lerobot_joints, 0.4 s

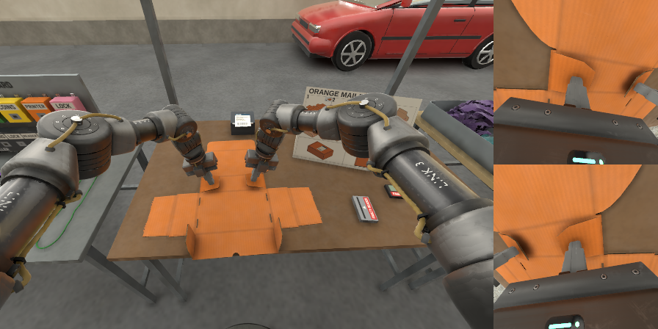R joints 90 7 -117 57 -54 23 -33, 644 -84 31, 0 26 -97, -1 -97 -26, 0. L joints 89 6 -115 55 -57 22 -36, 646 82 29, -1 -26 -97, -1 -97 26, 0. Torso joints 693. Base. Camera 132 -7 612, 71 -7 -70, -9 -100 0
{"right_j1.pos": 90.0, "right_j2.pos": 7.1, "right_j3.pos": -116.5, "right_j4.pos": 57.2, "right_j5.pos": -54.5, "right_j6.pos": 22.6, "right_j7.pos": -32.7, "right_grip.pos": 0, "left_j1.pos": 88.9, "left_j2.pos": 6.4, "left_j3.pos": -114.7, "left_j4.pos": 54.7, "left_j5.pos": -56.6, "left_j6.pos": 22.4, "left_j7.pos": -35.8, "left_grip.pos": 0, "t1.pos": 693.3, "forward.pos": 0.0, "left.pos": 0.0, "turn_left.pos": 0.0}

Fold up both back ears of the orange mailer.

{"right_j1.pos": 92.1, "right_j2.pos": 6.4, "right_j3.pos": -117.5, "right_j4.pos": 57.6, "right_j5.pos": -57.4, "right_j6.pos": 22.8, "right_j7.pos": -32.3, "right_grip.pos": 1, "left_j1.pos": 91.0, "left_j2.pos": 6.2, "left_j3.pos": -115.3, "left_j4.pos": 56.1, "left_j5.pos": -59.2, "left_j6.pos": 21.5, "left_j7.pos": -35.1, "left_grip.pos": 0, "t1.pos": 693.6, "forward.pos": 0.0, "left.pos": 0.0, "turn_left.pos": 0.0}
